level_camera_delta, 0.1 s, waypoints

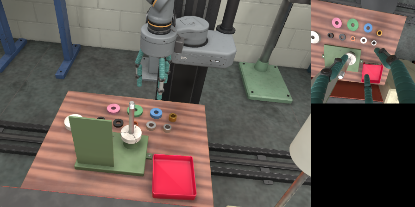R 38 542 678, 1 100 0, 68 -1 73, 85. Base. Camera 1499, 5 67 74, 100 -8 0

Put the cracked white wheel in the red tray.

R463491465500500501500 B500500500
